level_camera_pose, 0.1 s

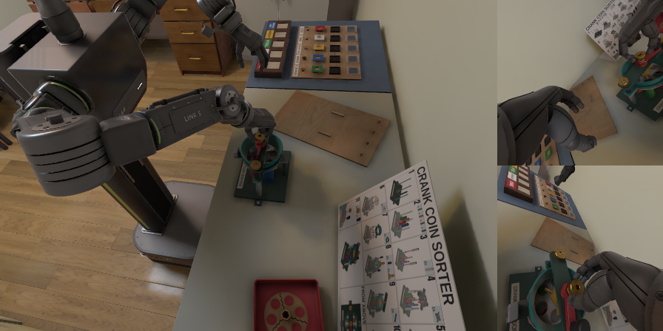R -25 547 505, -1 100 1, 85 1 52, 25, tips 11 19 104, 20 56 106, 5 57 105, -9 36 47, -18 35 43. L -39 477 724, -1 100 0, -94 0 35, 49, tips 13 -8 104, 20 -70 105, 6 -70 105, -8 -34 55, -18 -32 50. Base. Camera 1556, -8 80 59, 99 10 0
R494637376499600501585501552025t500500500i500500500m500500500r500500500l500500500 L490619431499600500406500535049t500500500i500500500m500500500r500500500l500500500 B500500500

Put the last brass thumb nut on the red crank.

R494637376499600500585501553034t501495500i500507500m500506500r500499500l500499501 Lr500500499l501500500
